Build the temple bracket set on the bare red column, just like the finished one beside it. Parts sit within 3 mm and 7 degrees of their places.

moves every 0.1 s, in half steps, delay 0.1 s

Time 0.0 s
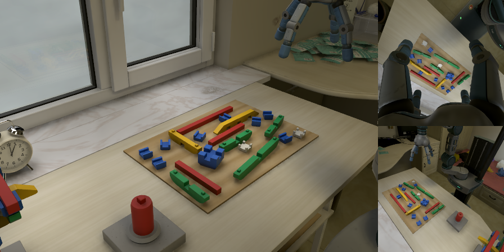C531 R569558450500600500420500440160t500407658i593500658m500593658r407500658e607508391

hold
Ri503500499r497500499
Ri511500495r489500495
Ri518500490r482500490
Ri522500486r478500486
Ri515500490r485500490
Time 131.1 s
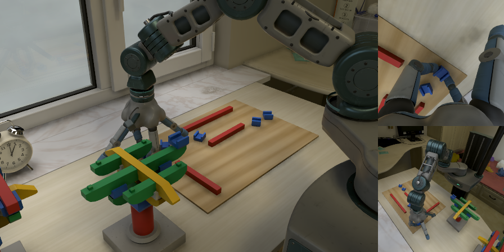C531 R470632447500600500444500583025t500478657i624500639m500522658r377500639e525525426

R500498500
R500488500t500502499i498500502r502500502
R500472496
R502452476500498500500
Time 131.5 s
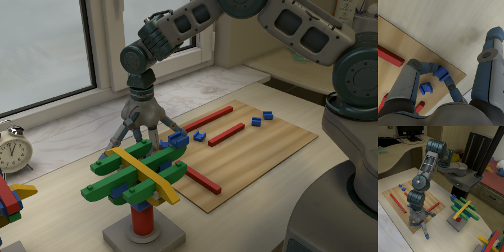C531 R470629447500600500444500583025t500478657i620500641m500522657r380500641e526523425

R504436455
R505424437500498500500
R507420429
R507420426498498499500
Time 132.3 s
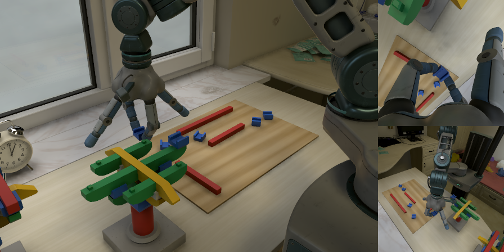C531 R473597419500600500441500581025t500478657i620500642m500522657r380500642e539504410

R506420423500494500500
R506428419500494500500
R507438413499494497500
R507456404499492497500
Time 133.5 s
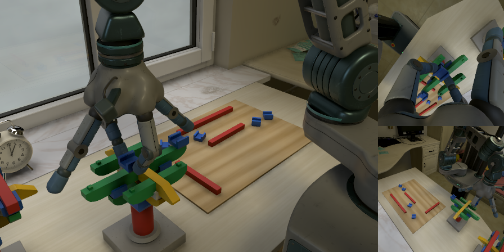C531 R477579360500600500432500573025t500478657i620500642m500522657r380500642e541497389

R501522485
R500512496
hold
hold
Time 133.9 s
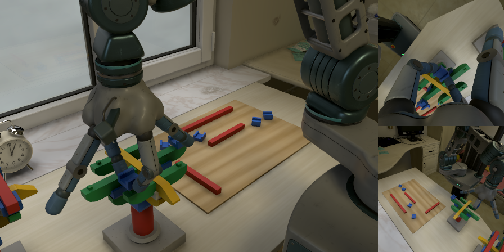C531 R477582358501600500432501573025t500478657i620500642m500522657r380500642e540497388

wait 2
R500504500
R500510500
R500514500
R501514503
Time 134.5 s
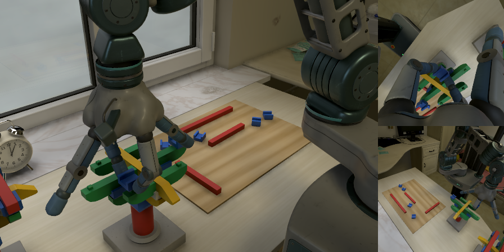C531 R477583358501600499432501573025t500478657i620500642m500522657r380500642e540497388

R502512501
R500510500
hold
hold
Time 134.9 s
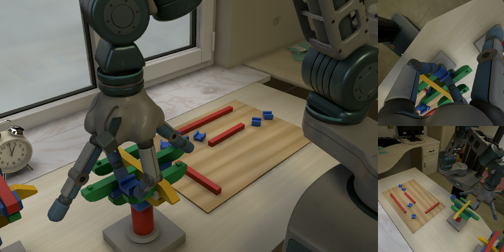C531 R477586358501600499432501573025t500478657i620500642m500522657r380500642e539498388

hold
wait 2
Rt500501500m500499500
Rt500501500m500499500
Rt500498500m500502500
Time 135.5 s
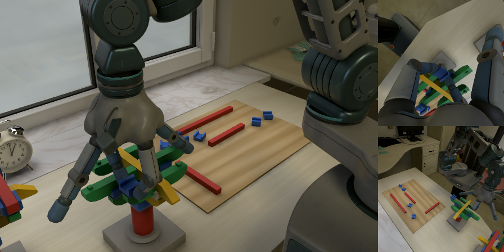C531 R477586358501600499432501573026t500477657i620500642m500522657r380500642e539498388

Rt500496500m500503500
Rt500497500
Ri501500499m500503500r499500499
Ri502500498r498500498
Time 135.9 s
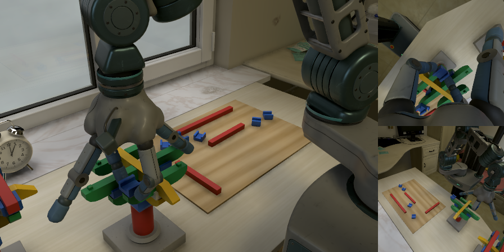C531 R477586358501600499432501573032t500474657i620500641m500526658r380500641e539498388

Rt500499500i503500497r497500497
R500494500m500501500
R500480500i502500498r498500498e505502503
R506464510e517496511
R518448530502504501500i501500499r499500499e533486518
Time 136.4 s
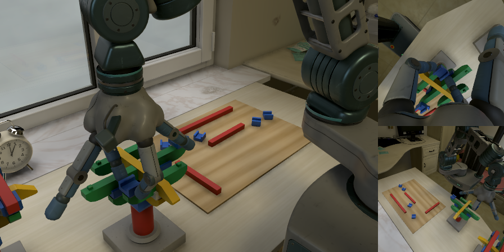C531 R477584358501600499432501573034t500473657i623500639m500527658r377500639e540498388

R532450554502508501500e552482531
R545468575500508500500
R553490591498510499500
R554504593500510500500
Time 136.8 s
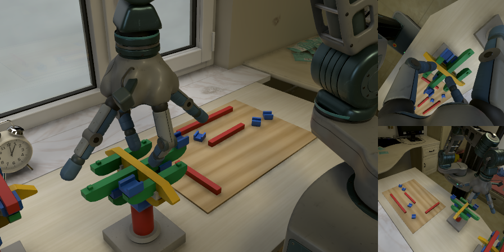C531 R485575371500600500435500576035t500473657i624500639m500527658r376500638e554494396

R556512593501510498500
R555516592501512498500
R554522593501514498500
R553528591501514498500
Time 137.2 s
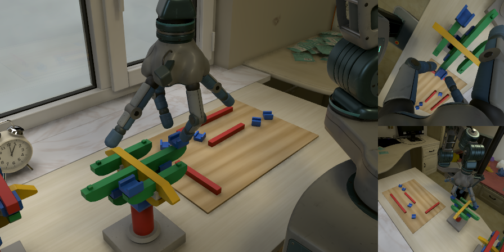C531 R497578391500600500442500581035t500473657i624500639m500527658r376500638e567491403

R552534588500514500500
R552536588500514500500
R551536590500514500500
R552536588500514500500
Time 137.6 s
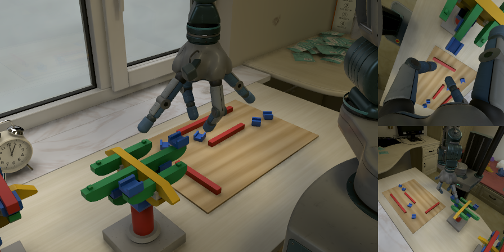C531 R508585410500600499451501587035t500473657i624500639m500527658r376500638e575491407

R552538588501516498500
R552536588503516499500
R552536588502516501500
R552536588502516501500
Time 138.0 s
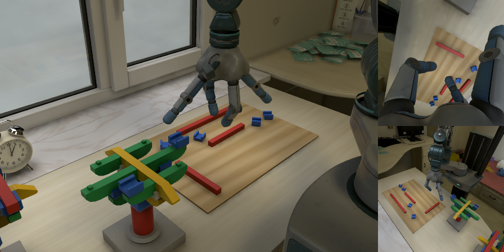C531 R519593429500600499461501592035t500473657i624500638m500527658r376500638e579492411

R552538588500516500500
R549536589501516498500
R549536589503516499500e506520535
R552536588502516501500
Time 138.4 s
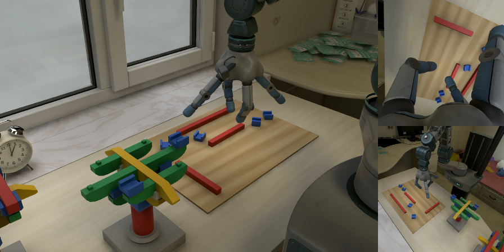C531 R531601449500600499472501596035t500473657i624500638m500527658r376500638e580495418

R554536589502514501500
R551536590500514500500
R549538589500512500500
R552536588502512501500
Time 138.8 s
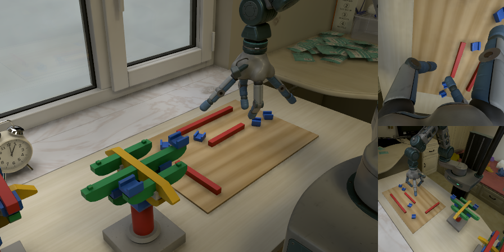C531 R541608465500600499482501598035t500473657i624500639m500527658r376500638e581498425

R552536588503512499500
R550536587503512499500
R550536587502510501500
R550534587502510501500
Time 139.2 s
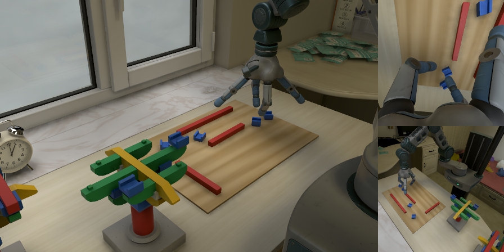C531 R553617486500600499491501600035t500473657i624500639m500527658r376500638e583507441

R544534577503510499500
R533534560503508499500
R521530537
R510524519500502500500e506524515
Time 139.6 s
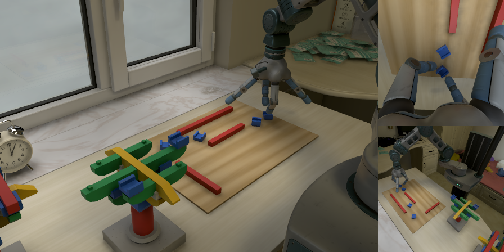C531 R562624501500600499497501600035t500473657i624500639m500527658r376500638e584515450

R503516506
hold
R500500500
hold
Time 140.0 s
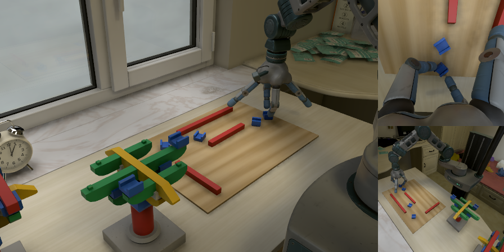C531 R563627503500600499498501600035t500473657i624500639m500527658r376500638e585517451

R500500500
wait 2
R500506500
R500512500500502500500
R500518500
R500520500t500504500m500495500
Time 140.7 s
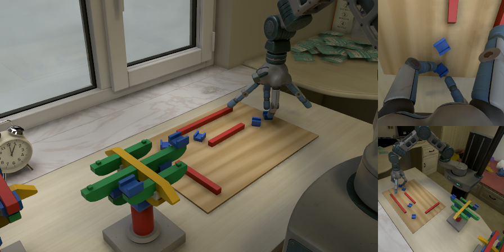C531 R563628503500600499499501600035t500473657i624500639m500527658r376500638e584518451

R500516500
R500510500t500504500m500495500
Rt500504500m500495500
R500502500t500502501m500499500
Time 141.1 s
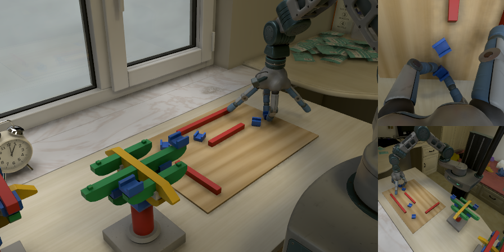C531 R563632503500600499499501600027t500477657i624500639m500523658r376500638e584519453

Rt500501499i499500501m500497498r502500502
Ri498500502r504500503
R500498500t500503498i497500503m500494498r504500504
R500486500t500503499m500495499r504500503
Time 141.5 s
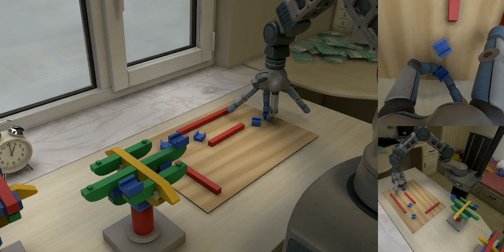C531 R563632503500600499499501600025t500477657i622500640m500521657r379500641e584519453

R497472496i498500502r504500503
R481460476500498500500
R462450454500496500500
R445452433500494500500
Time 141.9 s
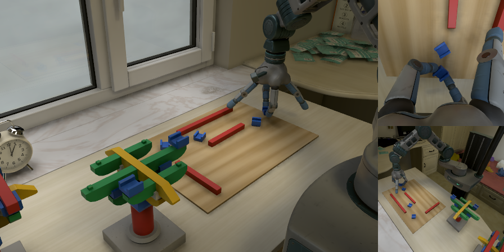C531 R559624498500600500498500600025t500478657i620500642m500521658r383500644e583513447

R438458422500492500500
R433462418500490500500
R432464417498490499500r501500501
R433464418498490499500e482474449
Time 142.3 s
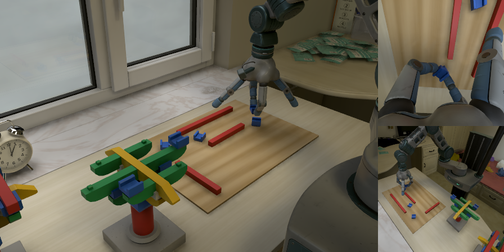C531 R545615481500600500491500600025t500478657i620500642m500521658r383500644e578504436

R433464418498488499500e486480451
R436462417498486499500
R433462418497484501500
R431462418497484501500
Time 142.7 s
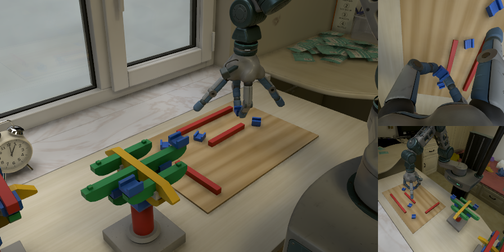C531 R531607463500600500481500598025t500478657i620500642m500521658r384500645e575499425

R433462418498482499500
R433464418500480500500
R433464418500480500500
R433462418498480499500
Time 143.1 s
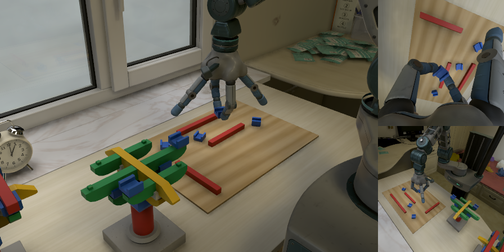C531 R516599446500600500468500595025t500478657i620500642m500521658r384500645e570496417

R433462418498480499500
R433464418499480502500
R433464418499480502500
R433462418498480499500
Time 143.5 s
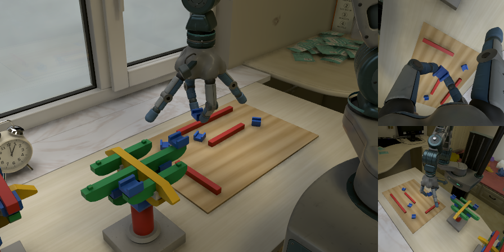C531 R502591428500600500454500589025t500478657i620500642m500521658r384500645e565494412

R433464418498480499500
R433464418500482500500
R433464418500484500500
R433464418500486500500e452512476
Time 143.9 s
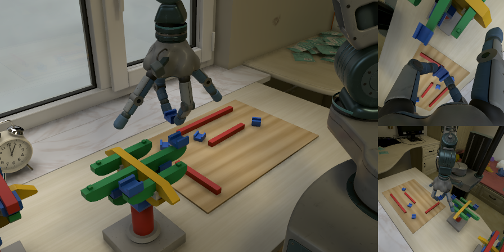C531 R487583410501600500442501582025t500478657i620500642m500521658r384500645e555494406

R433464418500488500500
R436466417499488502500
R432472417497490501500
R432486417498492499500
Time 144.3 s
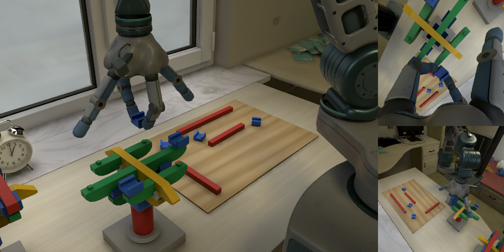C531 R473576392501600499436501576025t500478657i620500642m500521658r384500645e543497400

R436502421500492500500
R447518434
R461528451499496502500
R477528471499496502500
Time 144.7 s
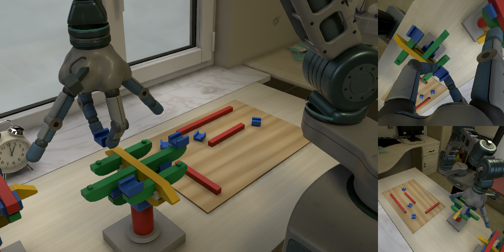C531 R461579378501600499432501574025t500478657i620500642m500521658r384500645e530501393

R491522488
R497512496
hold
hold
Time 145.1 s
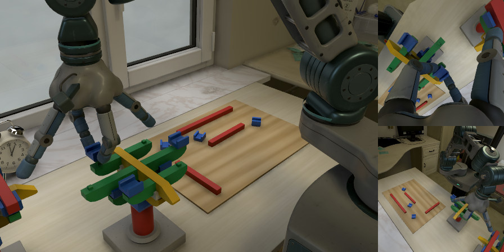C531 R460582376501600499432501573025t500478657i620500642m500521658r384500645e528502392

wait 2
R502504501
R502510501502500501500
R502514501
R500516500
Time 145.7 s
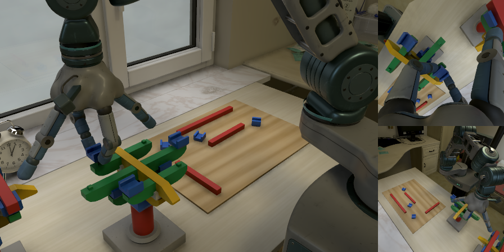C531 R460583376500600500432501573025t500478657i620500642m500521658r384500645e529502392

R499512502
R500508500
R500504500
hold
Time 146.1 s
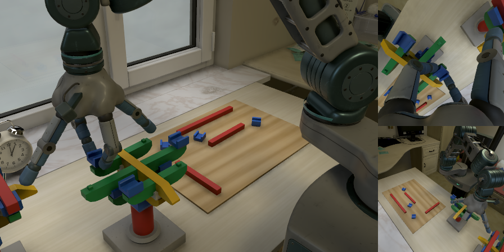C531 R460586377500600500432500573025t500478657i620500642m500521658r384500645e528503392

hold
R500500500
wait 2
Rt500501500m500497499
Rt500499500m500501500
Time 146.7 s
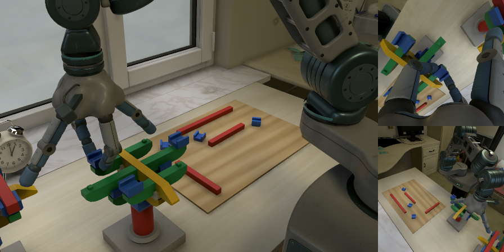C531 R460586377500600500432500573025t500477657i620500642m500521658r384500645e528503392

Rt500498500m500502500
Rt500496500m500505500
Rt500496500
Rt500498500i501500499m500504500r497500498
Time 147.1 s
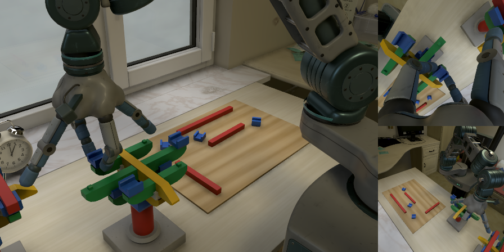C531 R460586377500600500432500573033t500474657i620500642m500525658r384500645e528503392

Ri503500498r495500496
Ri503500497r494500495
R500494500i503500497r495500496
R500482500
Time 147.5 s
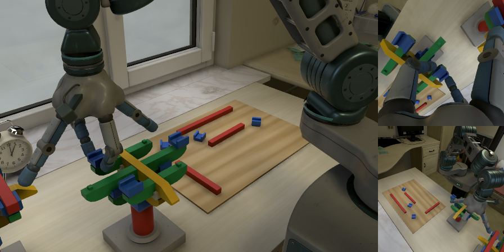C531 R460586377500600500432500573035t500473657i623500640m500527658r378500640e528503392

R503466511500498500500r498500498
R509450530500492500500i501500499
R515450556500488500500r499500499
R524466582500484500500
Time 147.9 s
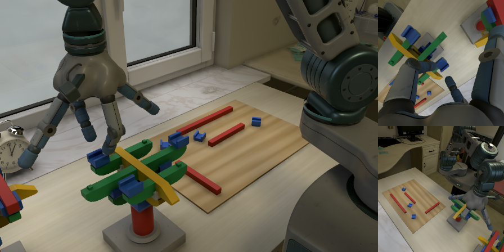C531 R461577383500600500428500569035t500473657i624500638m500527658r377500639e532500395

R527490597500480500500
R527512600500476500500e529506543
R527530597500474500500e522512542
R527542592500474500500e518508537
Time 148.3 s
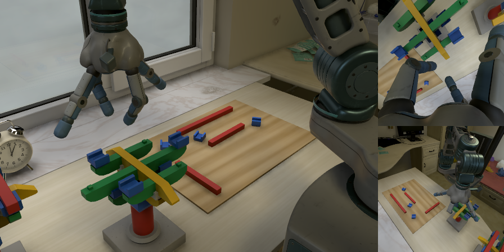C531 R467577401500600500419500558035t500473657i624500638m500527658r376500638e537500402

R525548591500472500500
R523552590502470501500
R524556589502470501500
R524560582500470500500
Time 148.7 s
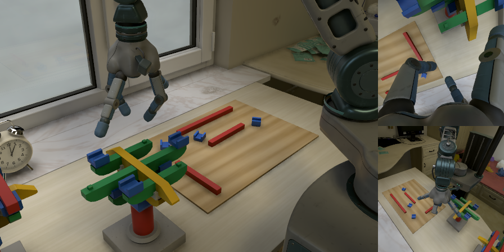C531 R472588421500600500408500539035t500473657i624500638m500527658r376500638e541502410

R522568576500470500500
R520574572502470501500
R519576572502472501500
R519576570502474501500
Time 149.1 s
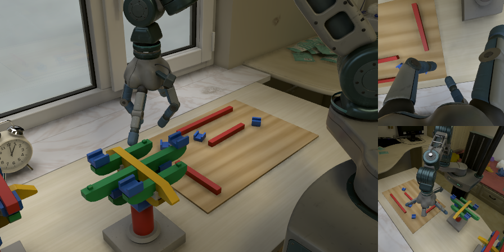C531 R477605439500600499401500515035t500473657i624500638m500527658r376500638e539508419

R519574570500476500500
R518572567500478500500
R517564560502482501500
R514554549502486501500e498536529
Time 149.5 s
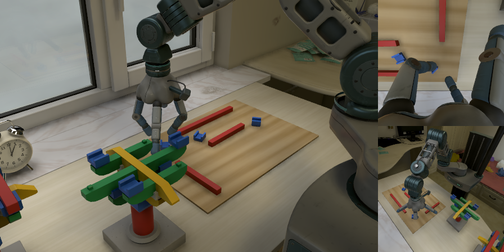C531 R481620453500600499400500498035t500473657i624500638m500527658r376500638e537516428

R508540534502490501500
R506528519
R502516505502498501500
hold
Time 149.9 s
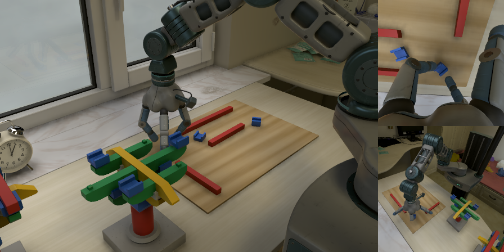C531 R483627458500600500400500493035t500473657i624500638m500527658r376500638e536521431

R500500500500500500500
hold
R500500500
hold
